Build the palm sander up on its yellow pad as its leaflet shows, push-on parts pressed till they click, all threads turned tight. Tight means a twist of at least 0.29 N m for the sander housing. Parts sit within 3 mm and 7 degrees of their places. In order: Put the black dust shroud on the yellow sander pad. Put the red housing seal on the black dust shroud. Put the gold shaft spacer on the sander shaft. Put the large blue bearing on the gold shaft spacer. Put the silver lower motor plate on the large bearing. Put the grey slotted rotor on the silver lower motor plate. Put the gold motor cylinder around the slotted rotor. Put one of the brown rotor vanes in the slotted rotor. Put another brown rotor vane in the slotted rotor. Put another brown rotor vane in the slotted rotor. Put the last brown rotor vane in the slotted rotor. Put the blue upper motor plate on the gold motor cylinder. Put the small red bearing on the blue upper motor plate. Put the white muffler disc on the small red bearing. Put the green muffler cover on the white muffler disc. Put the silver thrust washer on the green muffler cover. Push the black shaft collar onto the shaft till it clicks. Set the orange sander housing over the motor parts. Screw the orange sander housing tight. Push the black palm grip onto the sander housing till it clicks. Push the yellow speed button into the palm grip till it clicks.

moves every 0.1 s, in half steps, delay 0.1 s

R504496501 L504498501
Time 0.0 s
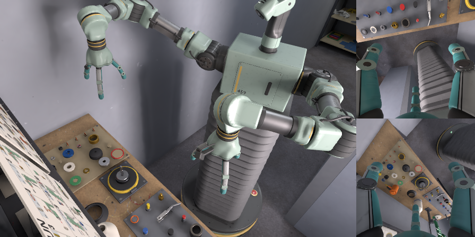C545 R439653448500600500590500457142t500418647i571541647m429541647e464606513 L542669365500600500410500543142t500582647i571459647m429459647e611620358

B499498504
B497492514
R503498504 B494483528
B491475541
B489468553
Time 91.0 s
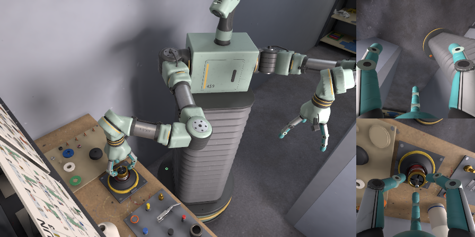C545 R456710395500600500553500415046t500469647i527516647m473516647e524659396 L626673408500600500401500487142t500582647i571459647m429459647e682629447

R437476543500552500500t500512500i489494500m511493500
R424498549500572500500i494497499m505497499
R408514560500584500500i496498500m505497500
R393524569500590500500t500504498i495497498m504498498
R384530577500592500500t500501500i499499500m502499500
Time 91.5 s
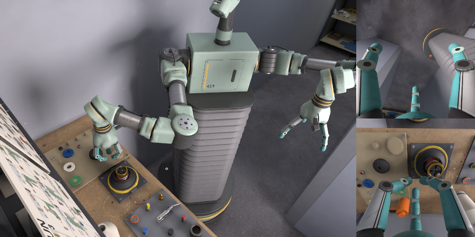C545 R442707404500600500514500401018t500484647i515509647m484509647e506662393 L626673408500600500401500487142t500582647i571459647m429459647e682629447

R381532578500592500500
R381532580500592500500m500500501
R381532580498592500500t500499500
R381532580498592500500
R381532580498592502500e371558559
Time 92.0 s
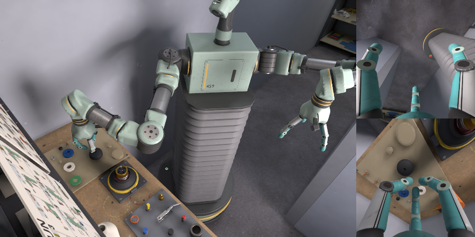C545 R417714420501600500451501413016t500484647i514508647m486508647e478674399 L626673408500600500401500487142t500582647i571459647m429459647e682629447

R381530580500592502500e378546564
R386528577500588502500e388532564
R401524566500576502500e405522559
R421520554498562502500
R446512539498544502500
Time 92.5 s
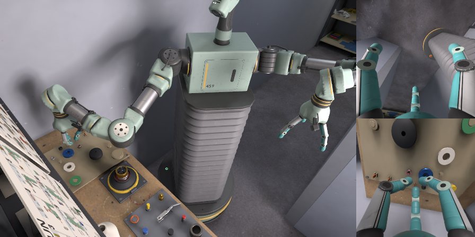C545 R394721434501600501410501457016t500484647i514508647m486508647e455681411 L625673408500600500401500487142t500582647i571459647m429459647e682629447

R468506524498528502500
R484502513500516502500
R493500507
R497498505500504500500
hold
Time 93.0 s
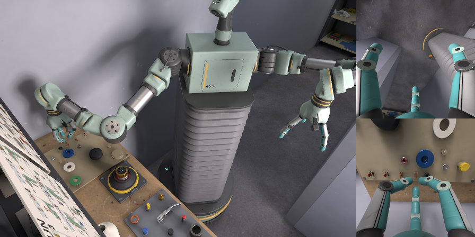C545 R388722438500600500404500473016t500484647i514508647m486508647e451683415 L626673408500600500401500487142t500582647i571459647m429459647e682629447

R501496504
hold
hold
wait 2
R504496501
hold
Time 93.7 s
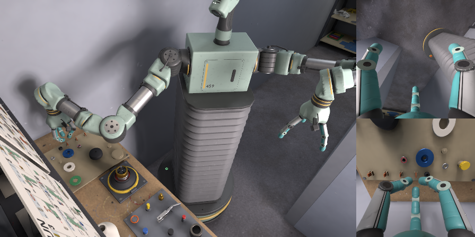C545 R388722438500600500404500473016t500484647i514508647m486508647e451683415 L626673408500600500401500487142t500582647i571459647m429459647e682629447

R504496501
hold
hold
R497504507
R492516510
R492536510
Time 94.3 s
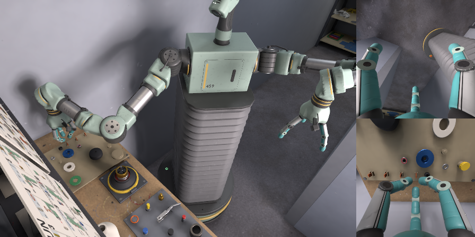C545 R388723438500600500404500473016t500484647i514508647m486508647e450684416 L626673408500600500401500487142t500582647i571459647m429459647e682629447

R495552507
R499550504
R501538504
R502520502
R502508502
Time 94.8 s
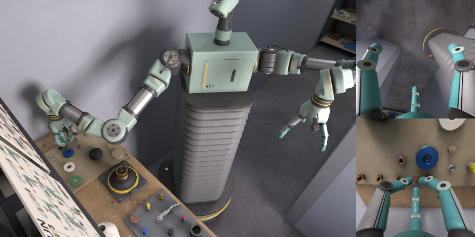C545 R387732439500600500404500473016t500484647i514508647m486508647e451692420 L625673408500600500401500487142t500582647i571459647m429459647e682629447

hold
Rt500505500i496498500m504498500
Rm505497500
Rt500505500i495497500
Rt500505500i495497500m505497500
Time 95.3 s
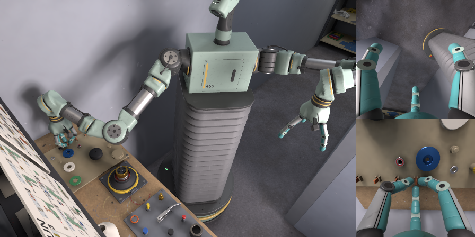C545 R387733439500600500404500473009t500488647i511506647m489506647e451692420 L626673408500600500401500487142t500582647i571459647m429459647e682629447

Rt500505500i495497500m505497500
Rt500505500i495497500m505497500
Rt500502499i497498498m502498498
Rt500505497i493495495m506496496
Rt500506496i492495494m507496495
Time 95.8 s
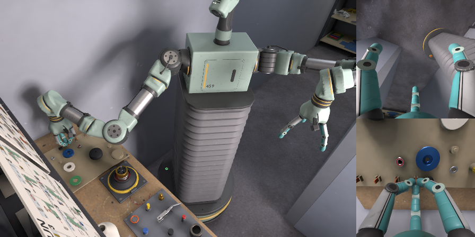C545 R387732439500600500404500473001t500491648i508505648m493504647e451692420 L626673408500600500401500487142t500582647i571459647m429459647e682629447

Rt500504497i495496496m504498497
Rm503499498
hold
hold
R504484501
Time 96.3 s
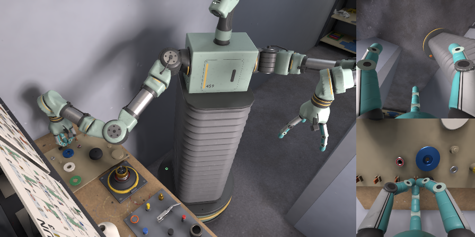C545 R387733439500600500404500473000t500492646i508505646m494504646e451692420 L626673408500600500401500487142t500582647i571459647m429459647e682629447

R509470496
R530452484
R555442469
R582440452
R599442442
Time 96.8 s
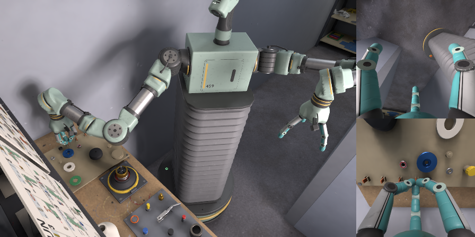C545 R392726436500600500404500473000t500492646i507505646m494504646e457685412 L625673408500600500401500487142t500582647i571459647m429459647e682629447

R608448435t500504498i495495497
R610450434t500505498i494494497m504498498
R612452434i494494496m505498497
R612450434500502500500
R612452434
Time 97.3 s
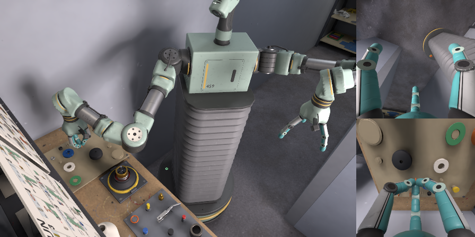C545 R414716422499600500404500473000t500492646i508504647m494504646e479677399 L626673408500600500401500487142t500582647i571459647m429459647e682629447

R612452434t500506497m504498498
R612452434
R610452434500502498500t500505498i495495497m502499499
R610452434t500504498m501499499
R608454435
